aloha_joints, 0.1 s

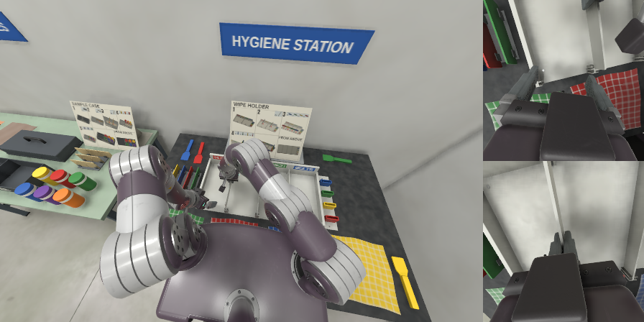R joints -45 76 -14 91 155 -20 -113, 437 139 69, 21 0 -98, 0 -100 0, 8. L joints 31 -18 93 101 120 24 -173, 289 234 116, 40 -18 -90, -38 -92 2, 94. Torso joints 833. Base. Camera 13 14 872, 57 9 -82, 16 -99 0
[0.540, -0.306, 1.630, 1.770, 2.095, 0.427, -3.014, 1.00, -0.781, 1.321, -0.240, 1.588, 2.708, -0.357, -1.966, 0.08, 0.833, 0.000, 0.000, 0.000]

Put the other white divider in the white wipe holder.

[0.539, -0.306, 1.630, 1.770, 2.095, 0.427, -3.014, 1.00, -0.777, 1.324, -0.239, 1.582, 2.710, -0.357, -1.972, 0.00, 0.833, 0.000, 0.000, 0.000]
